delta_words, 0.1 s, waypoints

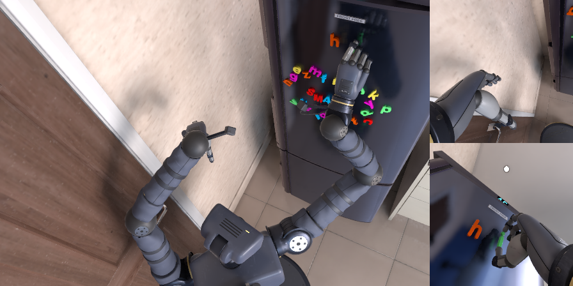R 218 845 707, 47 0 89, 0 -100 0, 24, tips 16 19 107, 16 73 108, 6 43 71, -10 41 63, -21 40 57. L -245 1058 574, 0 100 0, 28 0 -96, 96, tips 15 12 123, 21 -106 124, 4 -106 125, -13 -107 122, -28 -104 102. Camera 2397, -18 87 47, 98 20 0

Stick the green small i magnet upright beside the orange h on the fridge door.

R right 6 away 12 tipaway 0 close 1t500500499i500499499m500500499l501499499 L down 1
